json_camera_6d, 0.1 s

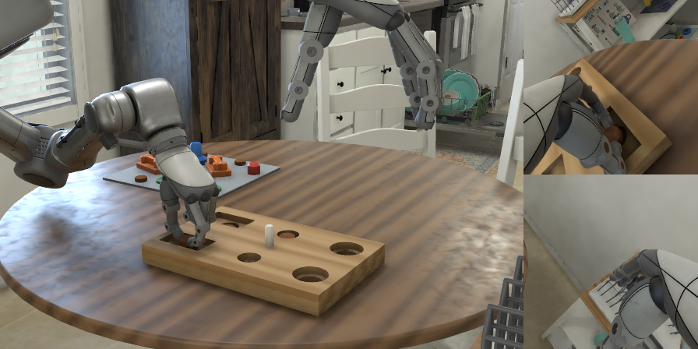R 89 -61 670, 0 95 30, 99 5 -15, 104, tips 9 -10 133, 25 112 135, 7 113 135, -11 113 131. L -118 107 1133, 1 95 30, -68 -21 70, 13, tips 16 -28 122, 18 -66 124, 7 -48 68, -11 -46 60. Base. Camera 470, -1 -95 -30
{"right": {"position": [0.089, -0.061, 0.670], "rotation": [0.152, -0.294, 0.944, 0.988, 0.046, -0.145], "gripper": 0.104, "thumb": [0.009, -0.010, 0.133], "index": [0.025, 0.112, 0.135], "middle": [0.007, 0.113, 0.135], "ring": [-0.011, 0.113, 0.131]}, "left": {"position": [-0.118, 0.107, 1.133], "rotation": [-0.731, 0.210, -0.649, -0.682, -0.214, 0.699], "gripper": 0.013, "thumb": [0.016, -0.028, 0.122], "index": [0.018, -0.066, 0.124], "middle": [0.007, -0.048, 0.068], "ring": [-0.011, -0.046, 0.060]}, "base": [0.000, 0.000, 0.000]}

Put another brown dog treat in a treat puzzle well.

{"right": {"position": [0.088, -0.061, 0.670], "rotation": [0.152, -0.293, 0.944, 0.988, 0.045, -0.145], "gripper": 0.104, "thumb": [0.009, -0.010, 0.133], "index": [0.025, 0.112, 0.135], "middle": [0.007, 0.113, 0.135], "ring": [-0.011, 0.113, 0.131]}, "left": {"position": [-0.118, 0.107, 1.133], "rotation": [-0.731, 0.210, -0.649, -0.682, -0.214, 0.699], "gripper": 0.013, "thumb": [0.016, -0.028, 0.122], "index": [0.018, -0.067, 0.123], "middle": [0.007, -0.048, 0.068], "ring": [-0.011, -0.045, 0.060]}, "base": [0.000, 0.000, 0.000]}
